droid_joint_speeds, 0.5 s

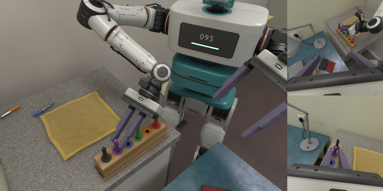R joints 112 23 -122 122 -138 83 121, 544 -129 976, 81 -16 -57, -20 -98 0, 25. L joints 136 67 -106 129 -70 64 -164, 409 152 1124, 42 -45 -79, -74 -68 0, 128. Torso joints 348. Base. Camera 834 122 1517, -65 -35 -68, -48 88 0

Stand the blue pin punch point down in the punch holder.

[0.19, 0.22, 0.15, 0.14, 0.34, -0.05, -0.25, 0.81, 0.00, 0.00, 0.00, 0.00, 0.00, 0.00, 0.00, 0.00, 0.000, 0.000, 0.000, 0.000]
